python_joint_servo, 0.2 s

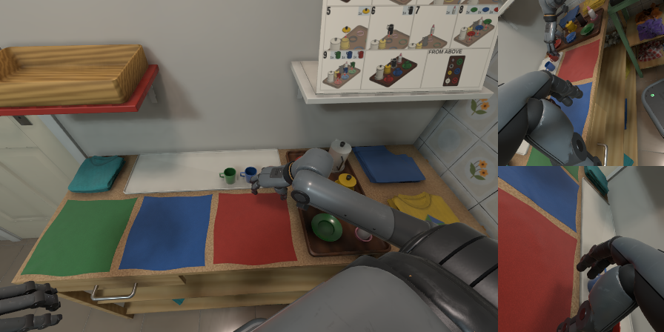R joints -19 53 -9 132 41 -54 -13, 441 -284 85, 15 -14 -98, 74 67 1, 73, tips 17 2 124, 28 92 125, 6 92 125, -13 41 67. L joints -21 54 27 125 -82 95 117, 312 280 238, 0 0 -100, -17 99 0, 96, tips 17 13 122, 29 -106 123, 6 -107 125, -18 -107 121. Torso joints 666. Base. Head -28 48. Camera 120 -37 659, 59 -31 -74, -47 -88 0
right.servo_j([-0.333, 0.918, -0.163, 2.307, 0.715, -0.947, -0.226])
right.gripper.move(0.073)
right.move_thumb(0.017, 0.002, 0.124)
right.move_index(0.028, 0.092, 0.125)
right.move_middle(0.006, 0.092, 0.125)
right.move_ring(-0.013, 0.041, 0.067)
left.servo_j([-0.374, 0.940, 0.466, 2.189, -1.427, 1.650, 2.041])
left.gripper.move(0.096)
left.move_thumb(0.017, 0.013, 0.122)
left.move_index(0.029, -0.106, 0.123)
left.move_middle(0.006, -0.107, 0.125)
left.move_ring(-0.018, -0.107, 0.121)
torso.move(0.666)
base.move(0.000, 0.000, 0.000)
head.move(-0.490, 0.839)

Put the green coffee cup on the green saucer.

right.servo_j([-0.241, 0.972, -0.209, 2.261, 0.839, -0.916, -0.364])
right.gripper.move(0.074)
right.move_ring(-0.013, 0.041, 0.066)
head.move(-0.488, 0.838)
